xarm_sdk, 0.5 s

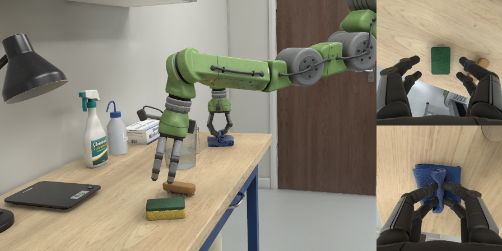R 623 -136 42, 0 0 -100, 97 25 0, 5, tips 18 -8 146, 18 13 145, -18 13 145, -18 -6 146. L 557 587 117, 24 9 -97, 34 -94 0, 78, tips 18 47 146, 18 -47 147, -18 -47 147, -18 47 147. Camera 150 1498 423, 34 -92 -20, -94 -34 -5
right.set_servo_cartesian([623.2, -135.7, 42.0, 180.0, 0.0, 104.3])
right.set_gripper_position(35)
right.move_thumb(18.1, -7.8, 145.6)
right.move_index(18.4, 13.4, 145.0)
right.move_middle(-18.4, 13.0, 145.5)
right.move_ring(-18.4, -6.0, 145.9)
left.set_servo_cartesian([557.4, 587.1, 116.8, -179.8, -15.1, 20.0])
left.set_gripper_position(525)
left.move_thumb(18.4, 47.2, 146.4)
left.move_index(18.4, -46.7, 146.6)
left.move_middle(-18.4, -46.7, 146.6)
left.move_ring(-18.4, 46.7, 146.6)

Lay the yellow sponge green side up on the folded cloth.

right.set_servo_cartesian([629.1, -134.4, 55.5, 180.0, 0.0, 104.3])
right.set_gripper_position(308)
right.move_thumb(18.1, -31.2, 146.3)
right.move_index(18.4, 31.0, 146.5)
right.move_middle(-18.4, 30.9, 146.8)
right.move_ring(-18.4, -31.2, 146.4)
left.set_servo_cartesian([557.4, 587.2, 116.7, -179.8, -15.0, 20.0])
left.set_gripper_position(527)
left.move_thumb(18.4, 46.6, 147.2)
left.move_index(18.4, -47.0, 146.6)
left.move_middle(-18.4, -47.0, 146.6)
left.move_ring(-18.4, 47.1, 146.6)
